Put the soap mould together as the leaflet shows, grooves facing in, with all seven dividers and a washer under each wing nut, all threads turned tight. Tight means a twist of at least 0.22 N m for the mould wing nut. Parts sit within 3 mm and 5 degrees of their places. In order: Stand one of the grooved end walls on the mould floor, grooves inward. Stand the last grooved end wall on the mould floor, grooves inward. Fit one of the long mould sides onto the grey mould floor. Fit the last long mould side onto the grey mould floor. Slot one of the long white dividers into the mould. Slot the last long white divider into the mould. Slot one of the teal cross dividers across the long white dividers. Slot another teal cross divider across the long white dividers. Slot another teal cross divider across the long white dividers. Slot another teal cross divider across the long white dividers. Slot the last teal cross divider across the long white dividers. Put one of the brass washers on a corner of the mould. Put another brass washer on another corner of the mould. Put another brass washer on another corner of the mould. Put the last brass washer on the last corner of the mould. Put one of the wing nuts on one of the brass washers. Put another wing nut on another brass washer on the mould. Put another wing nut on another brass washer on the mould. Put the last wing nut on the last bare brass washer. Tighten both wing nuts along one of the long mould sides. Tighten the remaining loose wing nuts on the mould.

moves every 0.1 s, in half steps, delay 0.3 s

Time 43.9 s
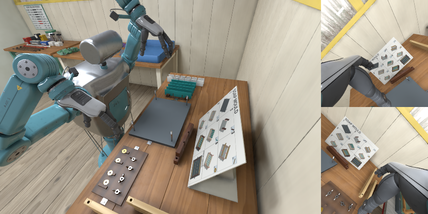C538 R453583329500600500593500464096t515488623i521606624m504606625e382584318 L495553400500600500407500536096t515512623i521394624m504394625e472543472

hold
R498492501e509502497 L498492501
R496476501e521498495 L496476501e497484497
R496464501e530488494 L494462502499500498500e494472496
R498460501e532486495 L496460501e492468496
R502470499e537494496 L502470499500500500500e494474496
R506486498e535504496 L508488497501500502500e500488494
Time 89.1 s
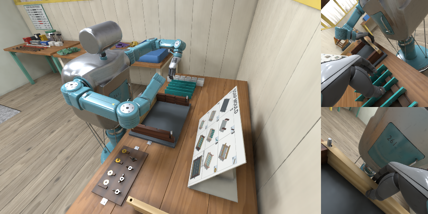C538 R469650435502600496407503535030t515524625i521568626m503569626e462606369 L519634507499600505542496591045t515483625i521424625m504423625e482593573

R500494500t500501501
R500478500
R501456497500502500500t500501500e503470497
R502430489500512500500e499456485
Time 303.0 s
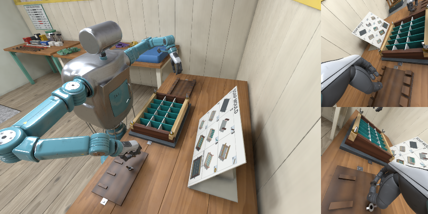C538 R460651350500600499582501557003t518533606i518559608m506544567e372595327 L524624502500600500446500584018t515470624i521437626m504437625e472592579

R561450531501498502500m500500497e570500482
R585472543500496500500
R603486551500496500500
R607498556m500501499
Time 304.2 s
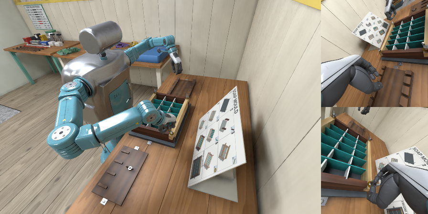C538 R506639374499600500579501561004t518533606i518559608m506545563e424596330 L525624502500600500446500584018t515470624i521437626m504437625e472592579

hold
hold
hold
R499504498497496486500
R501506497495492474500
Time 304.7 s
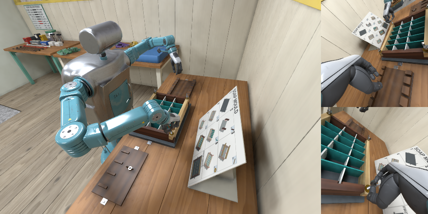C538 R508641375500600500579500561004t518533606i518559608m506545563e425597331 L524624502500600500446500584018t515470624i521437626m504437625e472592579

R499508498493492471500
R499510498495496474500
R499510498496510484500
R499510498498524494500
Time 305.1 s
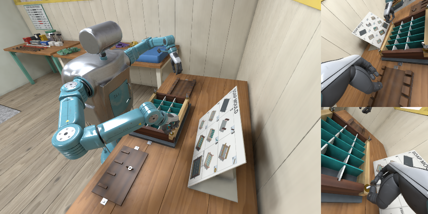C538 R509642375514599497576492564004t518533606i518559608m506545563e421598329 L524624502500600500446500584018t515470624i521437626m504437625e472592579

R498508501499532498500
R498506501500532500500
R500504500500520500500
R500502500500508500500
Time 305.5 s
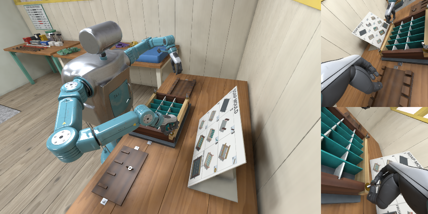C538 R509644374520598492583487554004t518533606i518559608m506545563e418600328 L524624502500600500446500584018t515470624i521437626m504437625e472592579

hold
hold
hold
R500506500505508507500
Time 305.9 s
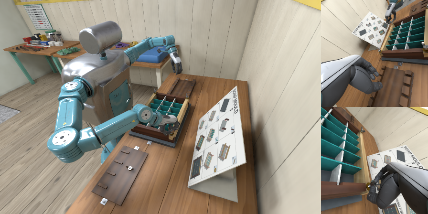C538 R509644374519598491588487546004t518533606i518559608m506545563e418600328 L524624502500600500446500584018t515470624i521437626m504437625e472592579

R500514500508516514500
R500516500509528514500e517496506
R500512500509538512500
R497506499507552508500
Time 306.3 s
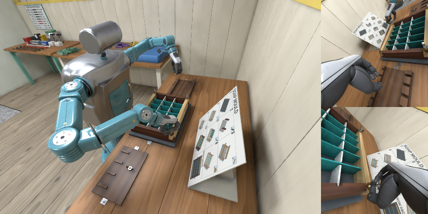C538 R509646374514599492591490541004t518533606i518559608m506545563e420600328 L524624502500600500446500584018t515470624i521437626m504437625e472592579

R497504499507564506500
R497504499506568504500
R496506500508570504500
R496506500508570504500
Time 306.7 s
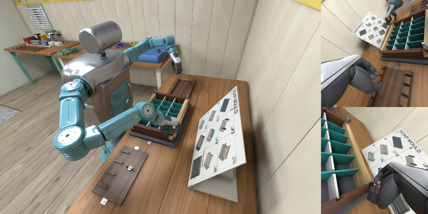C538 R508647374506600495600494506004t517533606i518559607m506545563e423600330 L524624502500600500446500584018t515470624i521437626m504437625e472592579

R496506500506568504500e546502525
R498506501506560504500
R497506499504548505500
R497506499503528503500
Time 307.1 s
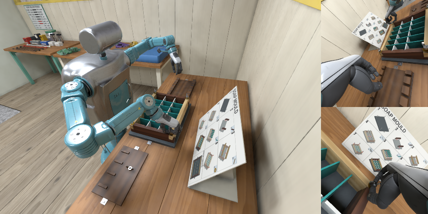C538 R508647374503600498591497459004t517533607i518559607m506545562e431602334 L524624502500600500446500584018t515470624i521437626m504437625e472592579

hold
hold
hold
hold
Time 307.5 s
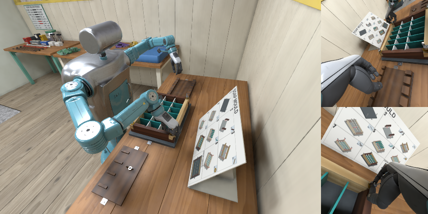C538 R508647374501600500579499439004t517533607i518559607m506545562e436602337 L524624502500600500446500584018t515470624i521437626m504437625e472592579

R498504501t500503499i500497499
Rt500501500i500499500
Rt500499500i500501500
R498504501501500502500t500498500i500502500
Rt500497500i500503500
Rt500497501i500503500
Rt500494499i499507500m500499505
Rt500496499
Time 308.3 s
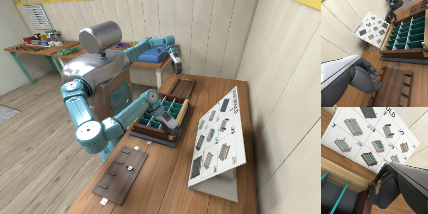C538 R508647374501600500579499439008t517530607i518561607m506545562e436602337 L524624502500600500446500584018t515470624i521437626m504437625e472592579

R500504500m500499511
R499502498m500501509
R499486498m500500509
R497466497501494502500m500501508
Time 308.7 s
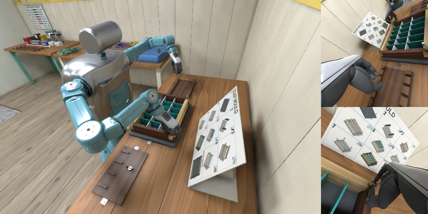C538 R507646374501600500579499439015t517525607i517568607m506543566e436602337 L524624502500600500446500584018t515470624i521437626m504437625e472592579

R484442487500480500500
R466434477500462500500m499500500
R447454462500444500500m500500498
R436480454501432502500e376486448
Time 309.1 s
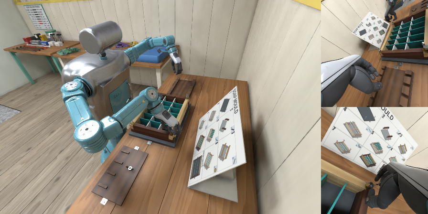C538 R506640373501600500583499444016t517525607i517568607m506544577e434599335 L525624502500600500446500584018t515470624i521437626m504437625e472592579

R430496449501424502500m500500499e365490459
R430500449501422502500
R430500449500424500500
R431502447502424499500
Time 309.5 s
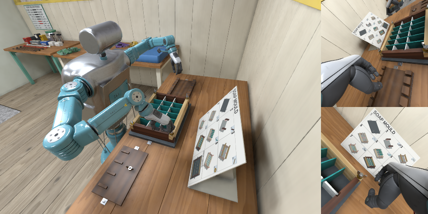C538 R494634365500600500599500485016t517525607i517568607m506544575e411596326 L524624502500600500446500584018t515470624i521437626m504437625e472592579

R432502449503424501500
R432502449501424502500
R432500449500424500500
R430502449502422499500
